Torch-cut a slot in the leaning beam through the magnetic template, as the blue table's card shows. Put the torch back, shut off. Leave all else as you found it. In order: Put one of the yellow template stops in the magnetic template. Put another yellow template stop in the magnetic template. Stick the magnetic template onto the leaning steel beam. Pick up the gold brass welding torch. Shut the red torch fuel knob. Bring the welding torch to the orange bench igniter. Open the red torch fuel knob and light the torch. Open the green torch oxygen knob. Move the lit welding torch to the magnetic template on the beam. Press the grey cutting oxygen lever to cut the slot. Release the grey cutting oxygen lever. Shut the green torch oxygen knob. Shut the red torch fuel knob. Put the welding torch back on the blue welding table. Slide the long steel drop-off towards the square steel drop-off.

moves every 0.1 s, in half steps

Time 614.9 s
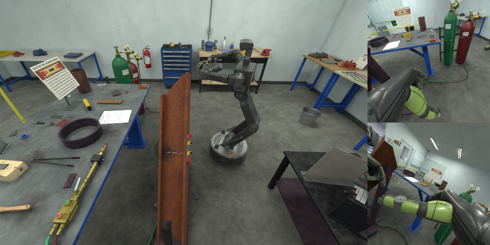C538 R553680759465582455420449468078t615506567i521600625m504599625r488600622l471600605e659636776 L561688704488589545598502521055t515501624i515406625m507457575r490460566l479461560e546647628

B547443536
B548442536
B549441536
B548442536
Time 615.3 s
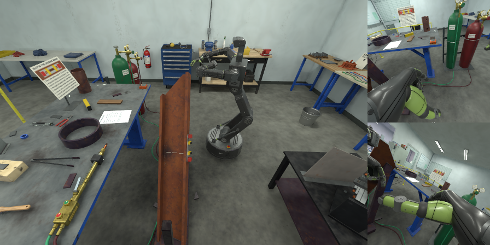C538 R533680779470582452424449460078t615506567i521600625m504599625r488600622l471600605e636636808 L547688725484589543595502531055t515501624i515406625m507457575r490460566l479461560e540647648

B549442537
B547443535
B547443535
B546445534
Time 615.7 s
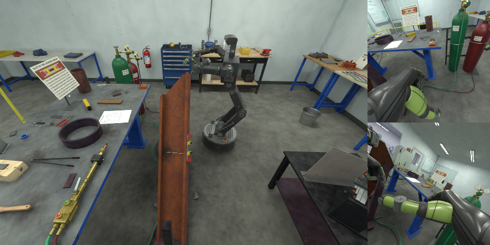C538 R510680797476582449429449452078t615506567i521600625m504599625r488600622l471600605e610636837 L530688745479589541591502542055t515501624i515406625m507457575r490460566l479461560e532647667

B545446534
B544447533
B542449532
B541450531
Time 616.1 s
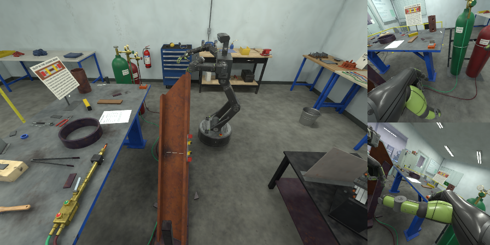C538 R488680810481582447434449445078t615506567i521600625m504599625r488600622l471600605e583636860 L513688761475589539586502550055t515501624i515406625m507457575r490460566l479461560e522647683

B540451530
B538453529
B537455528
B535458526
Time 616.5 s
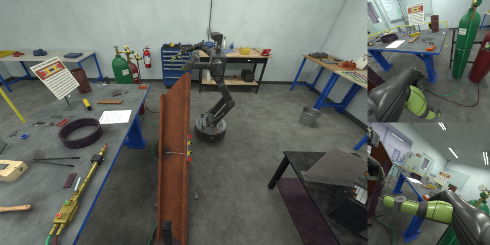C538 R467680821486582445439449439078t615506567i521600625m504599625r488600622l471600605e558636879 L497688774472589537582502558055t515501624i515406625m507457575r490460566l479461560e513647697

B533460525
B530463523
B527466521
B526468520
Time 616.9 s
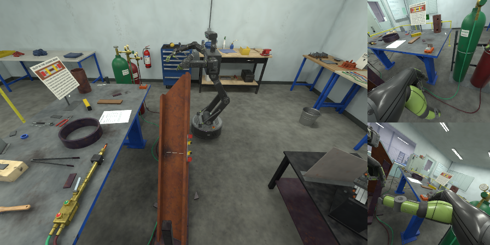C538 R450680828490582444444449435078t615506567i521600625m504599625r488600622l471600605e536636892 L483688783469589535577502563055t515501624i515406625m507457575r490460566l479461560e504647708

B523471518
B521474516
B518477514
B516480512
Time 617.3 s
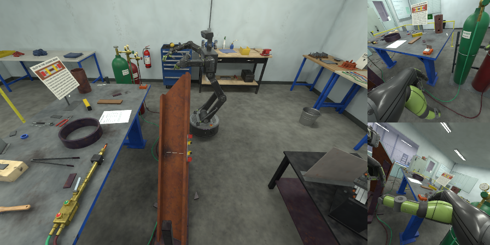C538 R438680832493582444447449432078t615506567i521600625m504599625r488600622l471600605e520636900 L472688789467589533574502567055t515501624i515406625m507457575r490460566l479461560e498647715

B513483510
B510487508
B508491506
B505494504
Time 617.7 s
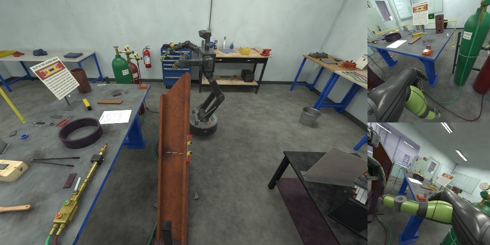C538 R431680834494582444449449431078t615506567i521600625m504599625r488600622l471600605e512636904 L467688791467589532572502569055t515501624i515406625m507457575r490460566l479461560e494647718

hold
hold
hold
hold
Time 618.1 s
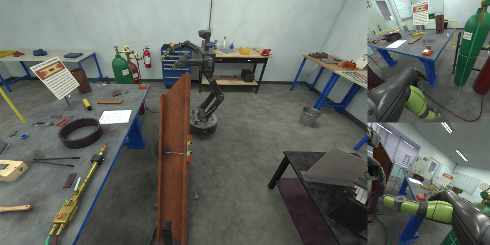C538 R431680834494582444449449431078t615506567i521600625m504599625r488600622l471600605e511636905 L467688791466589532572502569055t515501624i515406625m507457575r490460566l479461560e494647719

L500500500
L500504498500500498500
L499506496501498494500
L499508496501496492500e498520498
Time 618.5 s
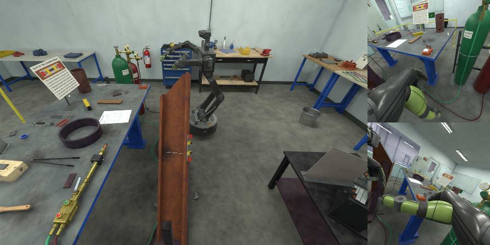C538 R431680834494582444449449431078t615506567i521600625m504599625r488600622l471600605e511636905 L466689791468589532572500570055t515501624i515406625m507457575r490460566l479461560e494647718

L499512496501496492500
L499518494502498488500
L499520492504496485500e503530491
L497524492504494483500e502536498
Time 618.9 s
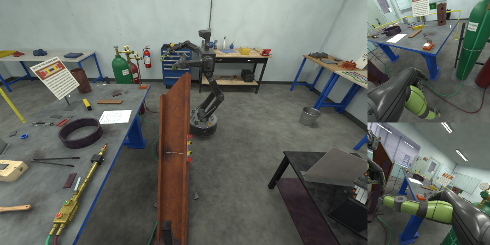C538 R431680834494582444449449431078t615506567i521600625m504599625r488600622l471600605e511635905 L466693790476591533569493572055t515501624i515406625m507457575r490460566l479461560e494653718

L497530492503494481500e503542495
L498534490503494477500e505548495
L500536488504494475500e507542495
L502548486504494471500e509550495
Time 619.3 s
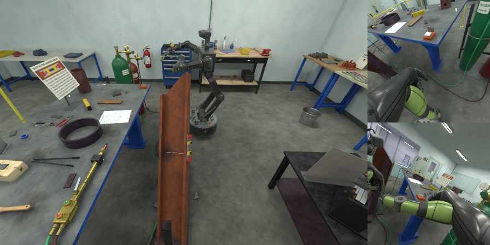C538 R431680834494582444449449431078t615506567i521600625m504599625r488600622l471600605e511636905 L466701789490593534564480574055t515501624i515406625m507457575r490460566l479461560e495662717

L504548483505494469500e513554492
L505554483507492467500e516558496
L509560480507492465500e519560495
L515566478508492462500e523564494
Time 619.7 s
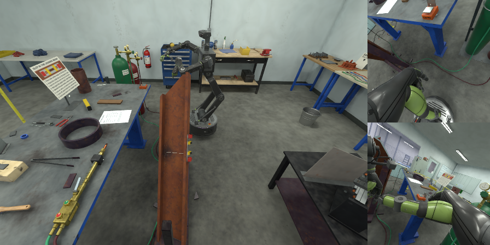C538 R431680834494582444449449431078t615506567i521600625m504599625r488600622l471600605e511636905 L467714785511592539552461576055t515501624i515406625m507457575r490460566l479461560e499674715

L519568477510492460500e527566494
L524576474512492458500e533568493
L532580471515492455500e539568492
L538582470517490453500e543568493
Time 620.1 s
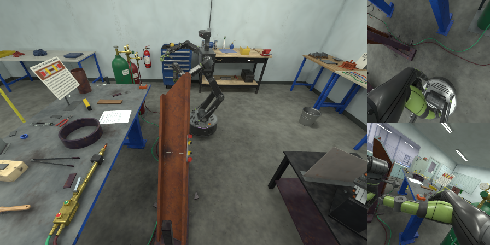C538 R431680834494582444449449431078t615506567i521600625m504599625r488600622l471600605e511636905 L474730781537579549531440574055t515501624i515406625m507457575r490460566l479461560e506689713

L546586469517490451500e548566495
L558590467519488451500e556568495
L566590466523486450500e562566495
L577592462525486450500e568564494
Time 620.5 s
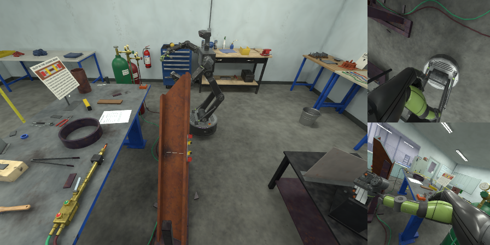C538 R431680834494582444449449431078t615506567i521600625m504599625r488600622l471600605e511636905 L486749774557552563498424565055t515501624i515406625m507457575r490460566l479461560e518704712

L585590461527484449500e572558493
L597588459527480449500e578556494
L609586459529476449500e586552495
L613578460532474455500e589544497
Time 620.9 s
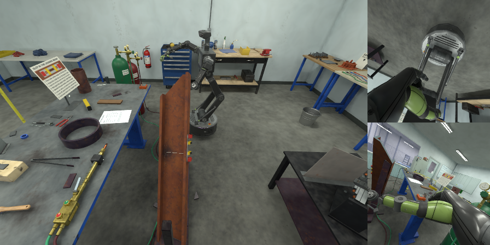C538 R431680834494582444449449431078t615506567i521600625m504599625r488600622l471600605e511636905 L508767767559514579459420544055t515501624i515406625m507457575r490460566l479461560e536716711

L605572460537470466500e591538498
L573562464541468492500e581532504
L530548471540470520500e564524508
L498538474533472542500e547516513
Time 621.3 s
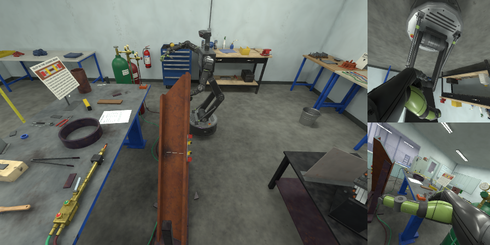C538 R431680834494582444449449431078t615506567i521600625m504599625r488600622l471600605e511636905 L523778761543485589444418513055t515501624i515406625m507457575r490460566l479461560e553723711

L489538469526474551500e543512514
L494542460520476554500e543512514
L503546453512478555500e543512514
L502546447503480558500e539508516
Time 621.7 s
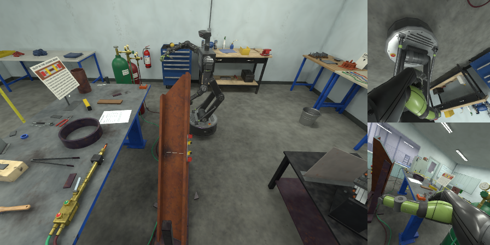C538 R431680834494582444449449431078t615506567i521600625m504599625r488600622l471600605e511636905 L521789752531483593483402487055t515501624i515406625m507457575r490460566l479461560e562726714

L487542443494484566500e527506518
L462538435483492573500e513506520
L442532426469498578500e500506524
L434526415459502577500e494506527
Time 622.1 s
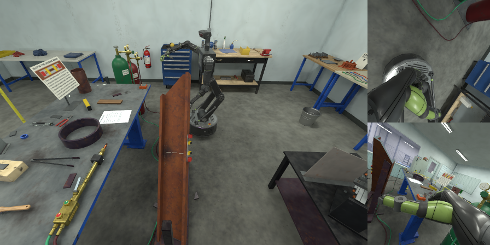C538 R431680834494582444449449431078t615506567i521600625m504599625r488600622l471600605e511636905 L514798738527509596535406499055t515501624i515406625m507457575r490460566l479461560e565727719

L442526402452506572500e492504528
L459528393445508563500e490504528
L479528386441510551500e491504532
L500530383437512540500e491502532
